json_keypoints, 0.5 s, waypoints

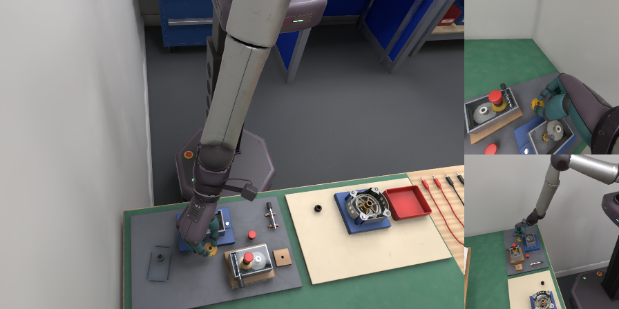R 608 -237 90, 27 21 -94, 62 -79 0, 4, tips 15 32 125, 16 59 126, 7 44 68, -10 41 60, -21 41 54. Camera 806 -297 803, -51 21 -83, 25 97 9
{"arm": {"points": [576.1, -261.4, 202.7, 600.7, -227.0, 89.8, 615.7, -246.2, 89.8], "thumb": [15.0, 31.8, 124.8], "index": [15.8, 58.8, 126.5], "middle": [6.8, 43.6, 67.5], "ring": [-9.9, 40.8, 60.3], "little": [-21.5, 40.6, 54.3]}}

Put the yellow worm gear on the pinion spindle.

{"arm": {"points": [505.4, -243.9, 238.9, 535.1, -214.4, 126.0, 545.1, -231.7, 125.9], "thumb": [15.2, 38.7, 123.0], "index": [16.8, 51.6, 124.4], "middle": [6.7, 43.5, 67.3], "ring": [-10.0, 40.1, 60.7], "little": [-21.1, 40.6, 54.2]}}
